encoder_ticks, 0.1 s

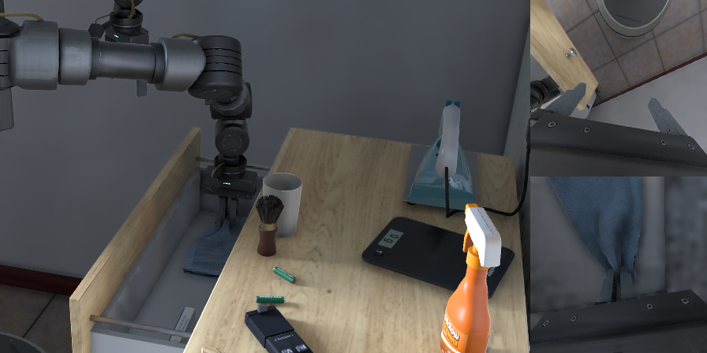R joints 85 22 -125 76 -52 4 106, 565 -250 652, 0 1 -100, -65 76 0, 8. L joints 123 -6 -121 103 -50 25 -162, 457 -9 917, 0 0 -100, 0 100 0, 110. Torso joints 642. Camera -420 -1598 1632, 56 69 -46, 80 -60 5
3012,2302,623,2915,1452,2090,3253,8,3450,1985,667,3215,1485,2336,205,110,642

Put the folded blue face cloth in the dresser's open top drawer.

3005,2299,616,2906,1463,2090,3252,6,3450,1985,667,3213,1484,2338,203,110,642
